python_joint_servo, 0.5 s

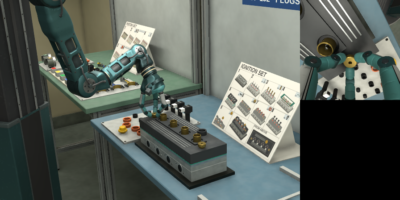R joints -64 10 100 -40 -100 -109, 298 296 123, 0 1 -100, -95 30 1, 20, tips 0 -18 151, 16 9 150, -17 10 151. Torso joints 845. Base. Camera 910 -1139 715, -38 87 -33, 92 38 -6
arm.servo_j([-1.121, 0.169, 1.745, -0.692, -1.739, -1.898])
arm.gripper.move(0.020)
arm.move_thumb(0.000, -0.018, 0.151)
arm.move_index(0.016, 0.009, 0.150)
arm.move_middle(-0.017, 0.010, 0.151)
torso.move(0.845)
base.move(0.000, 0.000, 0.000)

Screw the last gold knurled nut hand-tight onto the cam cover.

arm.servo_j([-1.118, 0.146, 1.779, -0.662, -1.665, -2.014])
arm.gripper.move(0.022)
arm.move_thumb(0.000, -0.019, 0.151)
arm.move_index(0.017, 0.009, 0.150)
arm.move_middle(-0.018, 0.010, 0.151)
